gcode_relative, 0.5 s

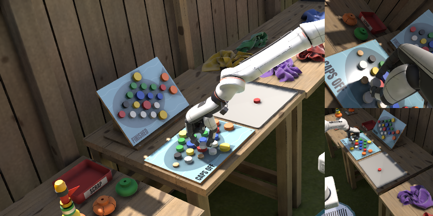R 465 508 886, 1 -2 -100, 81 58 0, 11, tips 21 44 176, 22 90 178, 9 62 96, -14 59 85, -30 57 77. Base. Camera -575 1289 1764, 75 -46 -47, -58 -80 -16

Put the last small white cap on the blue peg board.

G91 G1 X-7.2 Y20.0 Z-2.7 A0.2 B-0.2 C2.1 S0.0
M100 (thumb) 0.4 -1.2 0.5
M100 (index) 0.0 0.8 0.0
M100 (middle) 0.2 0.5 -3.9
M100 (ring) 0.0 1.2 -3.9
M100 (little) -0.7 1.0 -2.7
